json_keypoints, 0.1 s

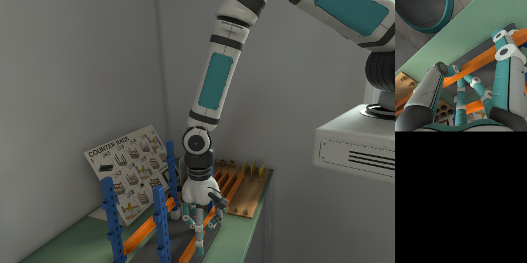R 412 285 937, 0 -1 -100, 93 36 0, 10, tips 0 -14 146, 89 -29 145, 7 10 146, -7 10 145, -90 -29 145. Base. Camera -13 699 1368, 69 -67 -26, -71 -71 -5
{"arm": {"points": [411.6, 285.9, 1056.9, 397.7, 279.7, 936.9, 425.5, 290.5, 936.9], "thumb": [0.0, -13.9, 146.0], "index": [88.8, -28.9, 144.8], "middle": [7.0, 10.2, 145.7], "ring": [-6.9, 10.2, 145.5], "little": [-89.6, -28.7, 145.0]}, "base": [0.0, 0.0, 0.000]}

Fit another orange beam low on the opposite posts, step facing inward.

{"arm": {"points": [418.3, 290.7, 1057.6, 409.0, 287.0, 937.6, 427.7, 294.3, 937.6], "thumb": [0.0, 4.1, 134.9], "index": [88.9, -29.0, 144.7], "middle": [3.0, -4.8, 136.7], "ring": [-2.9, -4.8, 136.5], "little": [-89.3, -28.5, 145.1]}}
